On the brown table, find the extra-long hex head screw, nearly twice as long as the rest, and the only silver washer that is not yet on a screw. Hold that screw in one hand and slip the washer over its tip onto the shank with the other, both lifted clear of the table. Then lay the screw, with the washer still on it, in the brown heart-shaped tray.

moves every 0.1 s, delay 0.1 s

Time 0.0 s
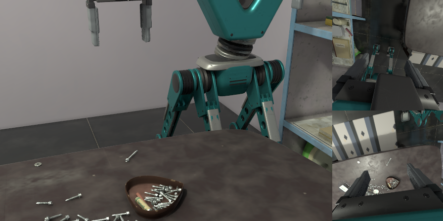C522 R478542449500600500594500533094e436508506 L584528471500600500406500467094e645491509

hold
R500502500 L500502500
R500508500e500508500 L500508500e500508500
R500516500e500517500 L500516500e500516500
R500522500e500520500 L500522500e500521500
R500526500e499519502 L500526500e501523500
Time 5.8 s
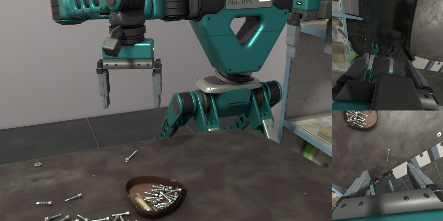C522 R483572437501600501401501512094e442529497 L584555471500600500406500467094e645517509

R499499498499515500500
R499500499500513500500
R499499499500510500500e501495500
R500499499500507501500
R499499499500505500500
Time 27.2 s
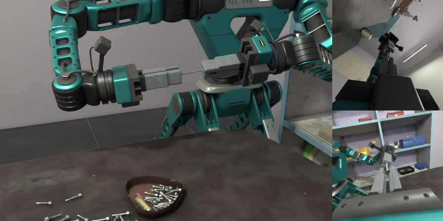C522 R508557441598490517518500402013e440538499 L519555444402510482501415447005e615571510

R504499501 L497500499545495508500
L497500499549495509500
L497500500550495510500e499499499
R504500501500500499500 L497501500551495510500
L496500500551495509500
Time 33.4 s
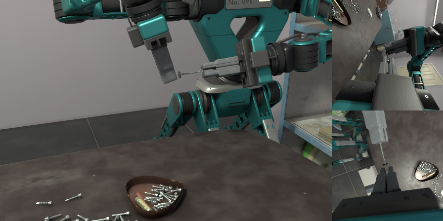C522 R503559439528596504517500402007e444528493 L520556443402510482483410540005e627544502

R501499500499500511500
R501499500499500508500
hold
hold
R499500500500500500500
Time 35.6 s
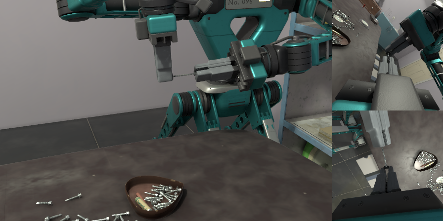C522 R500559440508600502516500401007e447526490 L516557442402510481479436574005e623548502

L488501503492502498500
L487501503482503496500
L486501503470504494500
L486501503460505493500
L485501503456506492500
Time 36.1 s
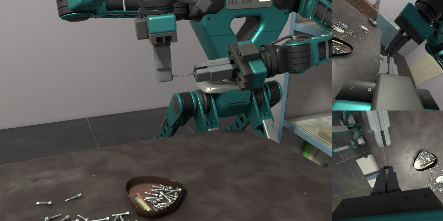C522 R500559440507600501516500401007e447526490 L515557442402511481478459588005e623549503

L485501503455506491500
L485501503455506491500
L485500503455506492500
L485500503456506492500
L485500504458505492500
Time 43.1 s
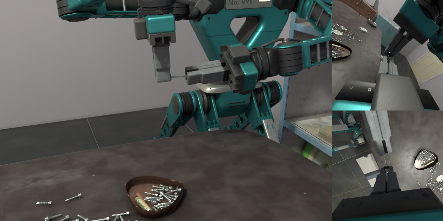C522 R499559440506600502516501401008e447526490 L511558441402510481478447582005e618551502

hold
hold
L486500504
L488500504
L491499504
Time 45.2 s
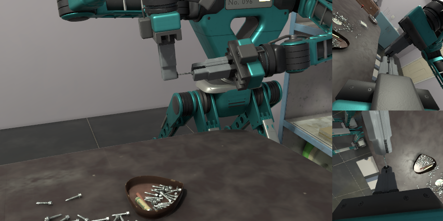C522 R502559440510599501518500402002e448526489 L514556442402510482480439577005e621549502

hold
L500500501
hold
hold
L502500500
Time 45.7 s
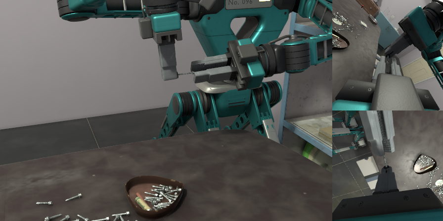C522 R503559440510599502518500402002e448526489 L514556442402510482480439577016e622549502

R499500499 L506499501
R496502498500501500500 L512498502
R493504494 L518498504
R489510485500503501500 L523498504
R487516475500506502500e506500493 L527497505
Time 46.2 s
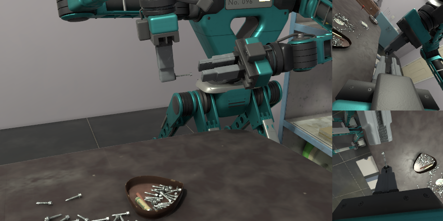C522 R501560439510599502517500402002e447526490 L519556443402511482479439577016e627549503

R488521466500508503500e512498487 L530497505
R490523462500508503500 L532496506
R490525460499509503500 L530497506
R490525460499509504500 L525497505
R491525460499509504500 L518498503
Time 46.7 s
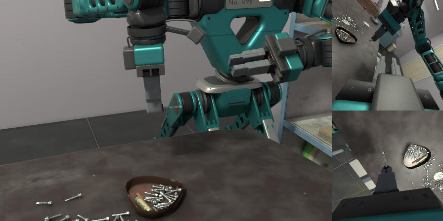C522 R495571421506600502503501400002e454527483 L536554446402510482479439576016e641548508

R492526462499508503500 L511499502
R492527470499507503500 L505500501
R495526478499505502500
R497520487499503501500 L500500500
R499514495
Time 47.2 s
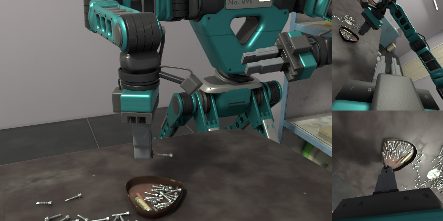C522 R490585403500600501489501401002e467531473 L541553447402510482480439577016e646547510

R500507499499500500500
hold
hold
hold
R501502500500500498500
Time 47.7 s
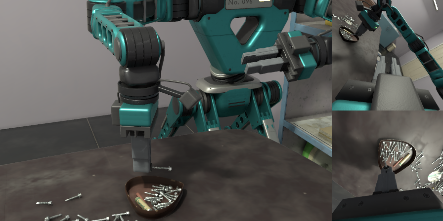C522 R490589402500600500488500401002e468532472 L541553447402510482480439577016e646547510

R501506500500500497500
R500511500499500496500
R501514500499500495500
R501515500500500496500
R500514500500500497500
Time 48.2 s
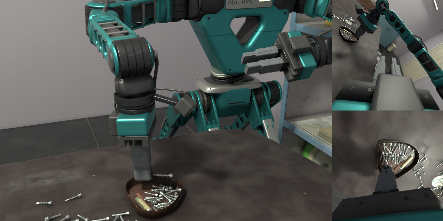C522 R490595402507600499488500401002e467535473 L541553447402510482480439577016e646547510

R500512500
R500508500
R501504500
R500502500
hold
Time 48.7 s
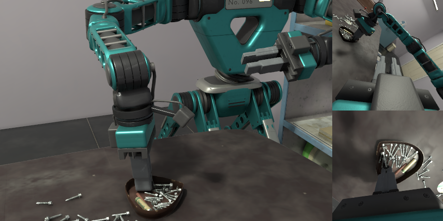C522 R491598402509600499488500401002e467537473 L541553447402510482480439577016e646547510

hold
hold
R500501500500500501510
R500501500500500501506
hold
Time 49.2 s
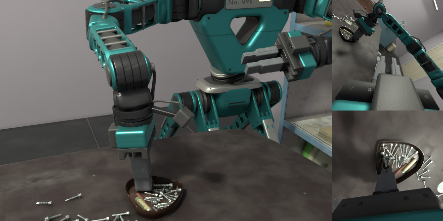C522 R491599402509600499489500401002e467537473 L541553447402510482480439577016e646548510

hold
hold
hold
hold
R500499500
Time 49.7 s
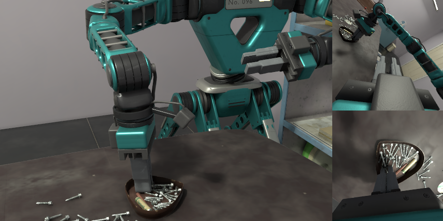C522 R491599402508600499489500401006e467537473 L541553447402510482480439577016e646548510

R500497500
R500494500
R500490500
R500484501
R500476504500500500524
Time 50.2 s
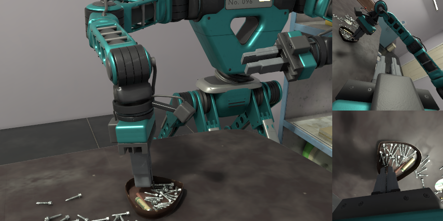C522 R491595402508600499489500401006e466536473 L541553447402510482480439577016e646547510

R501468509
R502463515
R502461520
R502466521
R501476516e489488510
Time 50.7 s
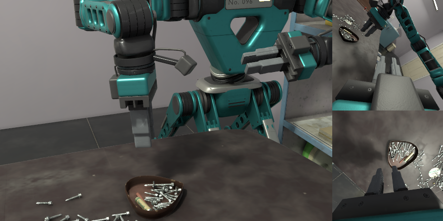C522 R491577409508600499488500401029e460530477 L541553447402510482480439577016e646548510

R501486510e494491506
R501494504e498499502
Re500502500
hold
R500500500
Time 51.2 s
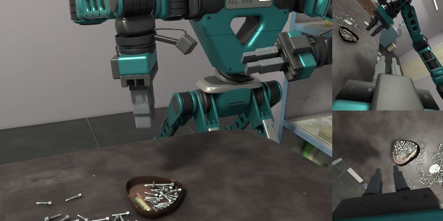C522 R492571413508600499488500401030e457527480 L541553447402510482480439577016e646547510

hold
hold
hold
hold
hold
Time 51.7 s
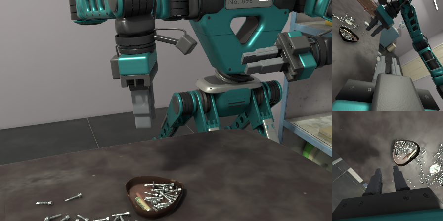C522 R492571413508600499489500401030e457527480 L541553447402510482480439577016e646547510

hold
hold
hold
hold
hold
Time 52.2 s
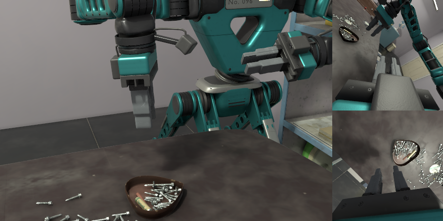C522 R492571413508600499489500401030e457527480 L541553447402510482480439577016e646547510

done
